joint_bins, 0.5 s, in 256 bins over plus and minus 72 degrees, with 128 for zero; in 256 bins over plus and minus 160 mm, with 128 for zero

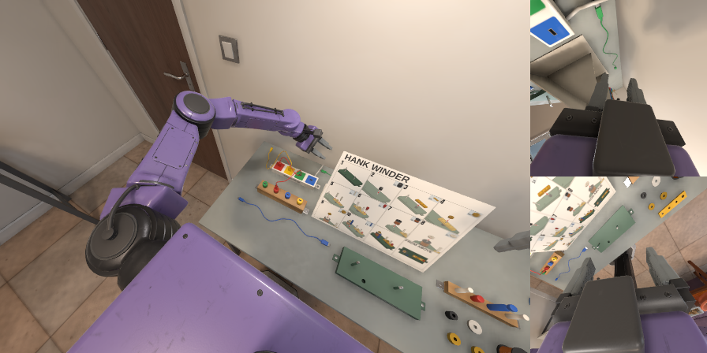R joints 154 77 52 120 65 133 -158, 381 -330 384, 0 0 -100, -48 -88 0, 94. L joints 98 33 54 71 0 -36 61, 664 94 171, 31 -73 -60, 80 -14 58, 36. Torso joints 787. Base. Camera 111 38 712, 48 30 -82, 53 -85 0

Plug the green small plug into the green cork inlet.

128 128 128 128 128 128 128 255 121 107 113 107 145 134 178 97 128 128 128 128
